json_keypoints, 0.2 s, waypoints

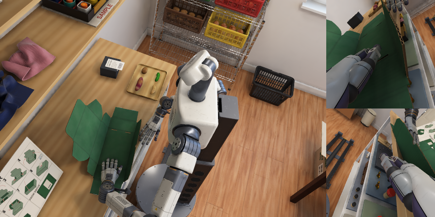R 188 -106 831, 8 15 -99, 42 89 17, 29, tips 55 104 74, 27 144 97, 4 153 102, -18 145 97, -40 123 85. L 376 201 826, 2 -24 -97, -8 97 -24, 24, tips 56 -104 74, 27 -141 100, 7 -145 110, -18 -145 98, -40 -123 85. Base. Camera 275 860 2366, -7 -61 -79, -98 -9 15
{"right": {"points": [178.6, -124.5, 948.9, 177.3, -128.5, 826.4, 198.0, -84.3, 834.8], "thumb": [55.5, 103.8, 74.2], "index": [26.9, 143.6, 96.9], "middle": [4.0, 153.0, 102.3], "ring": [-17.5, 144.6, 97.3], "little": [-40.1, 122.9, 84.9]}, "left": {"points": [373.5, 230.0, 942.7, 374.1, 222.2, 820.9, 377.5, 179.4, 831.7], "thumb": [55.8, -103.6, 74.0], "index": [26.7, -140.7, 100.1], "middle": [6.8, -144.9, 110.5], "ring": [-17.6, -144.7, 97.9], "little": [-39.7, -123.1, 84.8]}, "base": [0.0, 0.0, 0.000]}

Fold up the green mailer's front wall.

{"right": {"points": [208.6, -122.4, 948.8, 207.3, -125.6, 826.4, 227.9, -82.1, 834.8], "thumb": [54.9, 104.0, 74.2], "index": [27.0, 143.1, 97.3], "middle": [4.8, 152.6, 103.1], "ring": [-17.6, 144.8, 97.7], "little": [-39.3, 122.0, 85.6]}, "left": {"points": [403.6, 230.6, 943.2, 403.7, 225.1, 821.2, 407.6, 181.6, 831.4], "thumb": [55.9, -103.6, 74.0], "index": [26.9, -143.1, 96.9], "middle": [1.2, -143.9, 111.1], "ring": [-17.7, -145.5, 96.8], "little": [-40.6, -124.0, 84.0]}, "base": [0.1, 0.3, 0.000]}
